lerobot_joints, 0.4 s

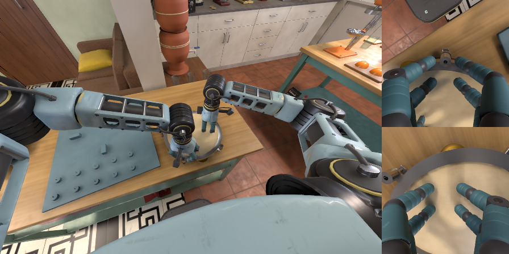R joints 59 53 -66 113 -108 95 79, 432 -204 59, 0 0 -100, -92 40 0, 30, tips 19 -23 131, 19 23 131, -19 22 131, -19 -23 131. L joints 102 4 -109 106 -83 69 159, 325 -60 69, 0 0 -100, 50 87 0, 26, tips 18 21 131, 19 -21 131, -19 -21 131, -19 21 131. Torso joints 678. Base. Head -18 54. Camera 121 -23 548, 55 -18 -81, -30 -95 0
{"right_j1.pos": 59.0, "right_j2.pos": 52.6, "right_j3.pos": -66.3, "right_j4.pos": 112.8, "right_j5.pos": -107.7, "right_j6.pos": 95.3, "right_j7.pos": 79.0, "right_grip.pos": 27, "right_thumb_x.pos": 18.6, "right_thumb_y.pos": -23.1, "right_thumb_z.pos": 131.2, "right_index_x.pos": 18.6, "right_index_y.pos": 23.3, "right_index_z.pos": 131.1, "right_middle_x.pos": -18.6, "right_middle_y.pos": 22.0, "right_middle_z.pos": 131.0, "right_ring_x.pos": -18.6, "right_ring_y.pos": -23.5, "right_ring_z.pos": 131.1, "left_j1.pos": 101.9, "left_j2.pos": 3.7, "left_j3.pos": -109.2, "left_j4.pos": 106.0, "left_j5.pos": -83.2, "left_j6.pos": 69.2, "left_j7.pos": 159.1, "left_grip.pos": 23, "left_thumb_x.pos": 18.2, "left_thumb_y.pos": 20.8, "left_thumb_z.pos": 130.8, "left_index_x.pos": 18.6, "left_index_y.pos": -21.5, "left_index_z.pos": 131.4, "left_middle_x.pos": -18.6, "left_middle_y.pos": -21.0, "left_middle_z.pos": 130.9, "left_ring_x.pos": -18.6, "left_ring_y.pos": 20.8, "left_ring_z.pos": 131.1, "t1.pos": 677.8, "forward.pos": 0.0, "left.pos": 0.0, "turn_left.pos": 0.0, "pan.pos": -17.6, "tilt.pos": 54.5}

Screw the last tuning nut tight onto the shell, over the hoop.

{"right_j1.pos": 58.6, "right_j2.pos": 52.6, "right_j3.pos": -66.5, "right_j4.pos": 112.4, "right_j5.pos": -107.9, "right_j6.pos": 94.8, "right_j7.pos": 78.7, "right_grip.pos": 31, "right_thumb_x.pos": 18.6, "right_thumb_y.pos": -25.5, "right_thumb_z.pos": 131.9, "right_index_x.pos": 18.6, "right_index_y.pos": 24.8, "right_index_z.pos": 131.6, "right_middle_x.pos": -18.6, "right_middle_y.pos": 25.0, "right_middle_z.pos": 132.1, "right_ring_x.pos": -18.6, "right_ring_y.pos": -23.3, "right_ring_z.pos": 131.6, "left_j1.pos": 102.0, "left_j2.pos": 3.7, "left_j3.pos": -109.3, "left_j4.pos": 105.8, "left_j5.pos": -83.0, "left_j6.pos": 69.1, "left_j7.pos": 164.2, "left_grip.pos": 23, "left_thumb_x.pos": 18.2, "left_thumb_y.pos": 21.4, "left_thumb_z.pos": 130.8, "left_index_x.pos": 18.6, "left_index_y.pos": -21.6, "left_index_z.pos": 131.3, "left_middle_x.pos": -18.6, "left_middle_y.pos": -20.3, "left_middle_z.pos": 130.7, "left_ring_x.pos": -18.6, "left_ring_y.pos": 21.1, "left_ring_z.pos": 131.2, "t1.pos": 677.3, "forward.pos": 0.1, "left.pos": 0.0, "turn_left.pos": 0.0, "pan.pos": -17.6, "tilt.pos": 54.5}
